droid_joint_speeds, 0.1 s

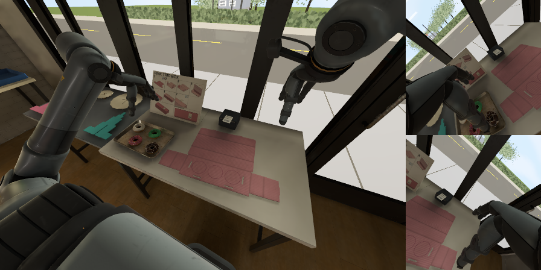R joints 93 55 -52 104 -106 98 -115, 505 -24 425, 0 0 -100, 100 0 0, 96, tips 17 -13 122, 29 106 123, 6 107 125, -18 107 121. L joints -8 62 42 133 73 -98 21, 422 435 349, 0 0 -100, -100 0 0, 96, tips 17 13 122, 29 -106 123, 6 -107 125, -18 -107 121. Torso joints 679. Base. Head 27 45. Camera 123 36 636, 63 31 -71, 45 -89 0

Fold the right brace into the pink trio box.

[0.00, 0.00, 0.00, -0.01, 0.00, -0.01, -0.01, 0.00, 0.000, 0.000, 0.000, 0.000, 0.000, 0.000, 0.000, 0.000, 0.000, 0.000, 0.000, 0.000, 0.00, 0.00, -0.01, 0.01, 0.00, 0.00, 0.01, 0.00, 0.000, 0.000, 0.000, 0.000, 0.000, 0.000, 0.000, 0.000, 0.000, 0.000, 0.000, 0.000, 0.000, 0.001, 0.000, -0.17, 0.00, 0.00]
